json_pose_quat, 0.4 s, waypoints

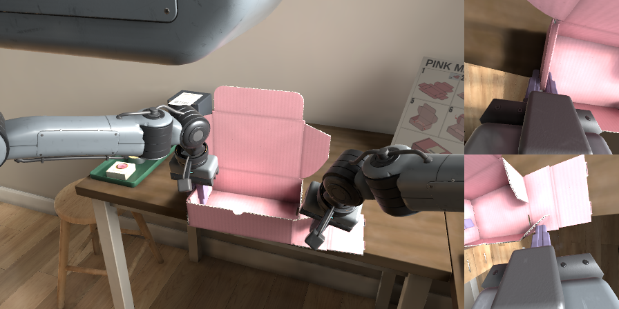R 320 -172 780, 45 26 -85, 7 -96 -26, 0. L 362 105 753, 22 4 -97, 7 -100 -3, 13. Base. Camera -336 -243 1289, 82 31 -48, 35 -94 -1
{"right": {"position": [0.320, -0.172, 0.780], "rotation": [0.134, -0.963, -0.004, -0.235], "gripper": 0.000}, "left": {"position": [0.362, 0.105, 0.753], "rotation": [0.016, -0.993, -0.033, -0.111], "gripper": 0.013}, "base": [0.000, 0.000, 0.000]}

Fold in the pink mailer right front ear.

{"right": {"position": [0.352, -0.120, 0.784], "rotation": [0.131, -0.969, -0.007, -0.211]}, "left": {"position": [0.361, 0.106, 0.750], "rotation": [0.027, -0.993, -0.025, -0.110], "gripper": 0.000}}
